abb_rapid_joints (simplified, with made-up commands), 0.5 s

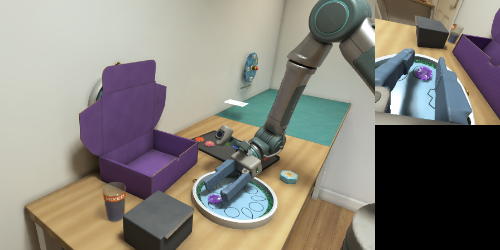R joints 8 41 127 92 69 13, 500 170 873, 23 91 -35, 97 -25 0, 50. Torso joints 110. Base. Camera 162 686 1292, 60 -71 -37, -75 -66 5
MoveAbsJ [7.6,40.7,127.1,92.3,68.7,12.8], v10, fine, tool0;
g_MoveTo 50.0;
Set_torso [109.9];
Set_base [0.0,0.0,0.0];

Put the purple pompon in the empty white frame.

MoveAbsJ [7.9,46.2,126.2,94.8,73.7,5.8], v50, fine, tool0;
Set_base [0.1,0.0,0.0];
